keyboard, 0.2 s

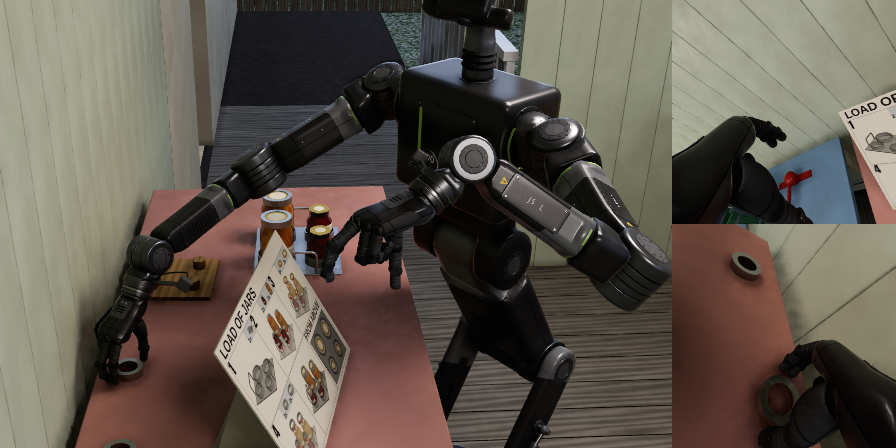R -397 1009 1411, 0 100 0, -52 0 -85, 72, tips 15 3 125, 24 90 126, 7 90 126, -10 40 66, -21 39 60. L 43 622 1093, -24 94 -24, 90 31 31, 95, tips 15 8 124, 24 -101 125, 6 -102 125, -10 -40 66, -21 -39 60. Base. Camera 1026, 0 44 90, 100 -1 0

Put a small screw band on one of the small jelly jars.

R> x10 thumb 0 7 0 index 0 -7 0 middle 0 -8 0 L> x1
